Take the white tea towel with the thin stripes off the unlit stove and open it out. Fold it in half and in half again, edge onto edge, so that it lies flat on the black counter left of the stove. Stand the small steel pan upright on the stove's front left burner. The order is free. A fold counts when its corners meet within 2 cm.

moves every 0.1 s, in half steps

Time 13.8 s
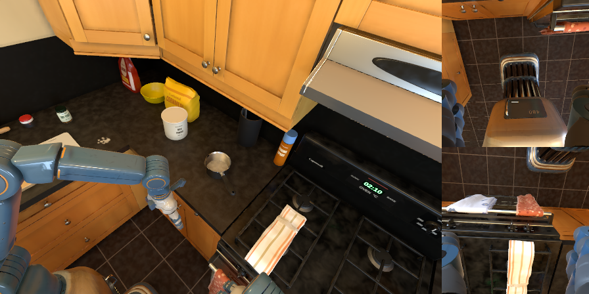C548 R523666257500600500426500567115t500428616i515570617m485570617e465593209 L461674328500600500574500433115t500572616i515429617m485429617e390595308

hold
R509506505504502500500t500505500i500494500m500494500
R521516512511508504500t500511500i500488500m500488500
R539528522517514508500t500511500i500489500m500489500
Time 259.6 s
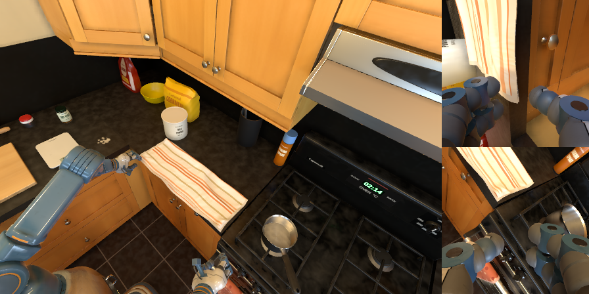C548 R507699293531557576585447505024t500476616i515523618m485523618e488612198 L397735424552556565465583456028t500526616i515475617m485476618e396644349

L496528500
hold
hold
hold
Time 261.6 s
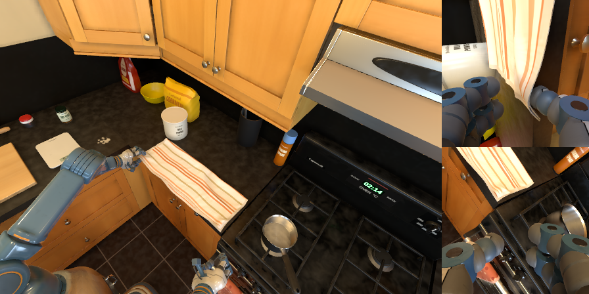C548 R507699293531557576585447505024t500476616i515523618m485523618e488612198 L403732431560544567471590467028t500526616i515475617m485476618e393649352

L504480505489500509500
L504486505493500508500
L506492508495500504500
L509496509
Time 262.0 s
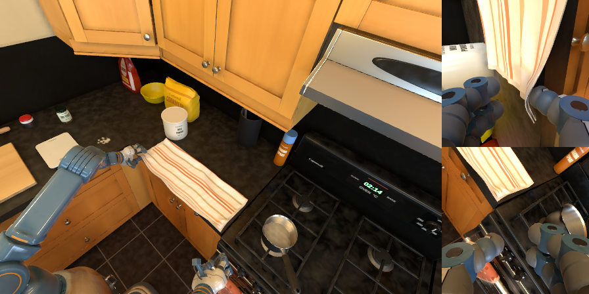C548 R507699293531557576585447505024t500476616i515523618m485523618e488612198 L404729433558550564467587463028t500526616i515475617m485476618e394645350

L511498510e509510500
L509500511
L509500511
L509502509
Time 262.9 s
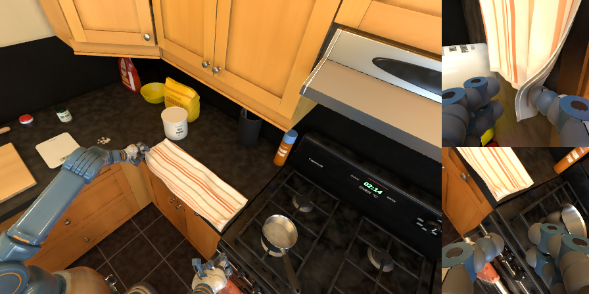C548 R507699293531557576585447505024t500476616i515523618m485523618e488612198 L407729435558551564466586462028t500526616i515475617m485476618e396647350

L503500501488500512500
L506500504483500516500
L506502504478500519500
L504502505475500522500
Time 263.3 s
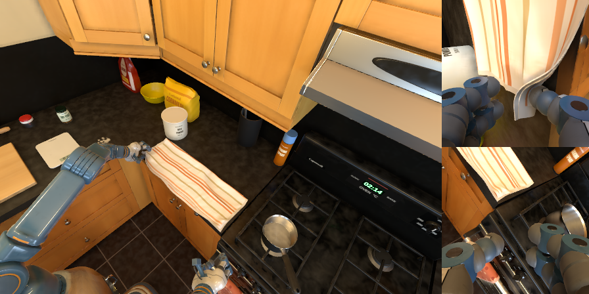C548 R507699293531557576585447505024t500476616i515523618m485523618e488612198 L408730436550567555456575450028t500526616i515475617m485476618e397645349

L503500505475500522500
L504500505477500522500
L503502503479500521500
L502502504483500515500
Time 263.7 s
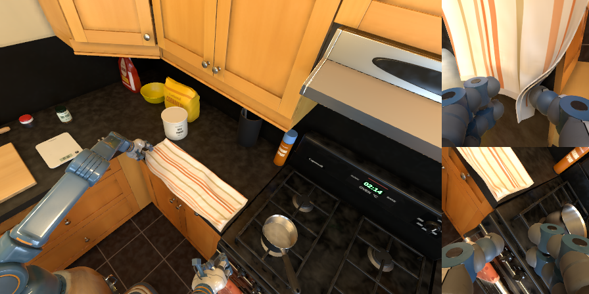C548 R507699293531557576585447505024t500476616i515523618m485523618e488612198 L409730438539582542445557439028t500526616i515475617m485476618e400647348

L501502502489500509500
hold
L501500497498500501500
L500498500
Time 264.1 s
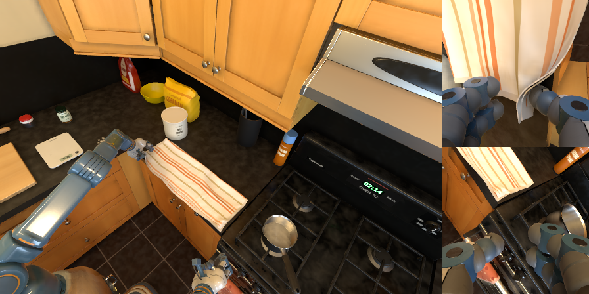C548 R507699293531557576585447505024t500476616i515523618m485523618e488612198 L409730438536585539443553437028t500526616i515475617m485476618e401649348

hold
hold
L498502496t500498500i500501500m500502500
L497504493t500495500i500505500m500506500
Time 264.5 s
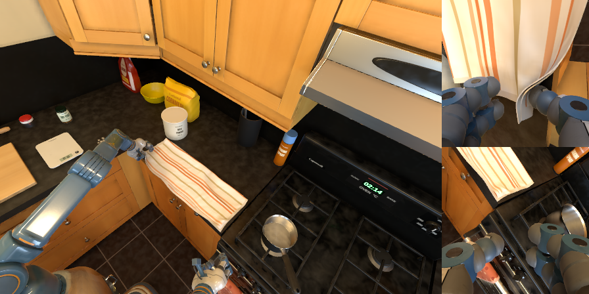C548 R507699293531557576585447505024t500476616i515523618m485523618e488612198 L409730437536585539443553437027t500525616i515476617m485477618e401649348

L497504493t500495500
L497504493t500494500i500505500m500506499
L497504493t500494500i500505500m500507499
L497502495t500494500i500505500
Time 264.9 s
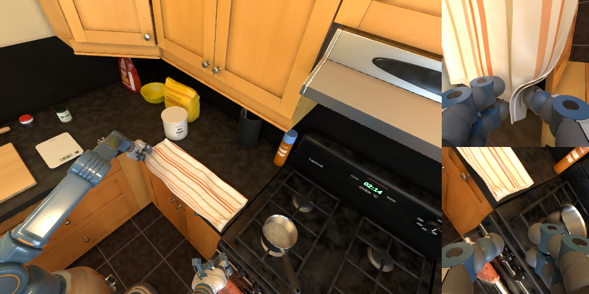C548 R507699293531557576585447505024t500476616i515523618m485523618e488612198 L408731436536585539443553437014t500519616i515481618m485483618e401648348

L497502495t500494500i500505500m500506501
L495504494t500494500i500506500m500506503
L495504494t500494499i500507502m500507501
L497504495t500494499i500507502m500508499
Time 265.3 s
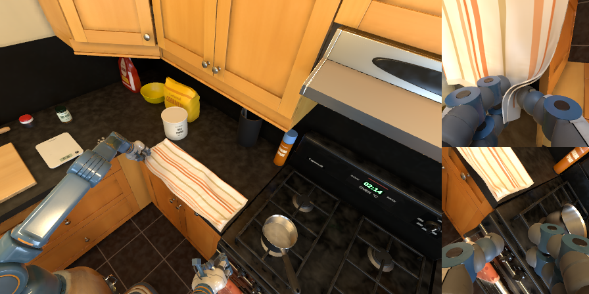C548 R507699293531557576585447505024t500476616i515523618m485523618e488612198 L407732435536585539443553437004t500513616i515486619m485487621e401648348

L497504495t500494500i500508500
L497504493t500495500
Lt500495500i500506498
Lt500495499m500504498
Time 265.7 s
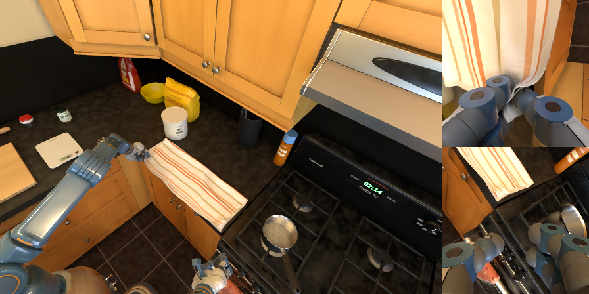C548 R507699293531557576585447505024t500476616i515523618m485523618e488612198 L407733434536585539443553437000t500508617i516490620m484491620e401647348

L498498501t500498499
hold
Lm501500500
Li499500500
Lt500490494i499506497m501506497
Lt500483488i499513493m501513493
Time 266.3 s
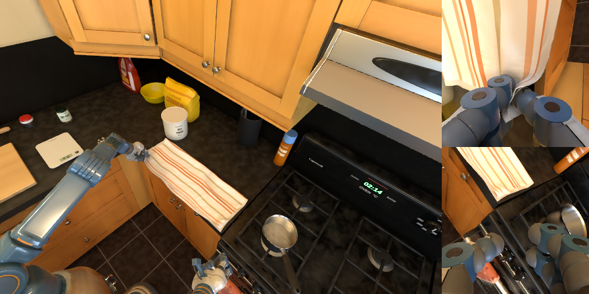C548 R507699293531557576585447505024t500476616i515523618m485523618e488612198 L407733434536585539443553437000t500507617i516491620m484491620e401647348

Lt500479483i499517489m501517489
Lt500480484
L500490496507504501500m501517490
L503476492513510500500t500481485i496514491
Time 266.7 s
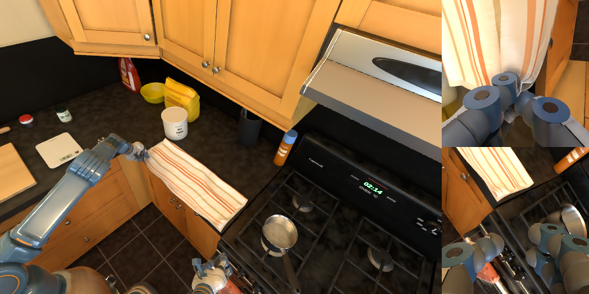C548 R507699293531557576585447505024t500476616i515523618m485523618e488612198 L407731434537583541442555441000t500505615i520496617m482492620e401646347

L506464489520516500500m502518489
L508456488526520499500e501458484
L509454487526520499500t500482486
L508456488523520498500i493512492m506516489
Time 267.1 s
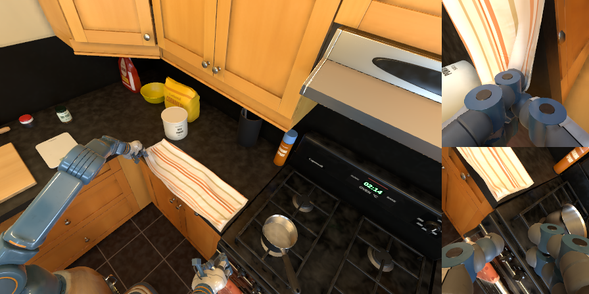C548 R507699293531557576585447505024t500476616i515523618m485523618e488612198 L409722431544575550435565460000t500500613i524501614m478497617e401637344

L504466489519516498500
L503476492515512500500
L503486497509506500500m507512492
hold
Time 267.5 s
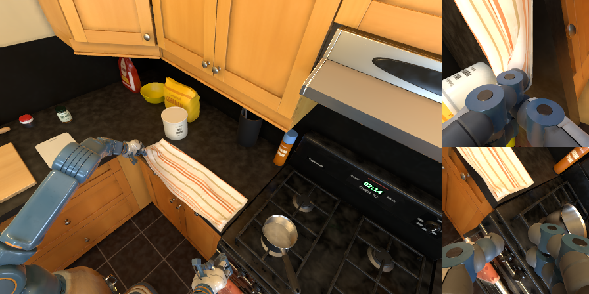C548 R507699293531557576585447505024t500476616i515523618m485523618e488612198 L410718430548569554433568472000t500499613i524503613m477499616e400632342

hold
hold
hold
L506490493507506501500
L515478484514510502500
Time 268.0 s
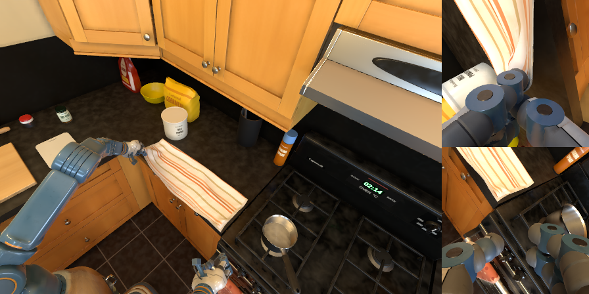C548 R507699293531557576585447505024t500476616i515523618m485523618e488612198 L410716429549568555432569476000t500499613i524503613m477499616e400631342

L521464479521512503500
L526456475526516504500
L529454473527518505500
L529452473529518506500e523476468
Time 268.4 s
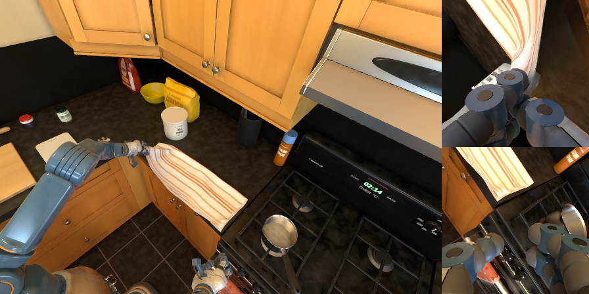C548 R507699293531557576585447505024t500476616i515523618m485523618e488612198 L415708424553560560428569495000t500499613i524503613m477499616e403625336

L530452471528518504500e524480467
L530454471528518504500
L532456470531518505500
L534458469531518505500
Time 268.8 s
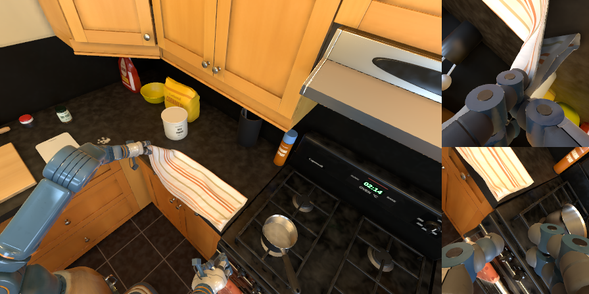C548 R507699293531557576585447505024t500476616i515523618m485523618e488612198 L423697417560546565426563523000t500499613i524503613m477499616e408620328

L534458469529516506500
L536460468528516507500
L536464468527514510500e528490461
L536468468527510510500e534494458
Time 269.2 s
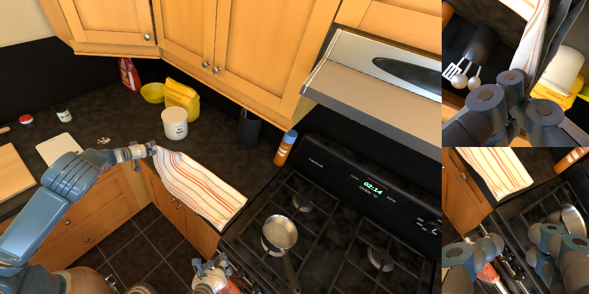C548 R507699293531557576585447505024t500476616i515523618m485523618e488612198 L431689410565536567426551544000t500499612i524504613m477499616e413617320

L538468467527508510500e531496457
L537470465525510511500e528496456
L537472465525510511500
L538472467527508510500
